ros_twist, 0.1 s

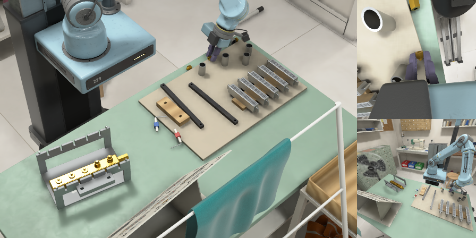R 414 263 25, -4 -34 -94, -99 13 0, 13. Camera 1408 -803 1369, -48 45 -75, 66 75 3

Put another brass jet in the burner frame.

twist: {linear: {x: 0.000, y: 0.000, z: 0.030}, angular: {x: 0.00, y: 0.00, z: 0.00}}
gripper: {position: 0.000}
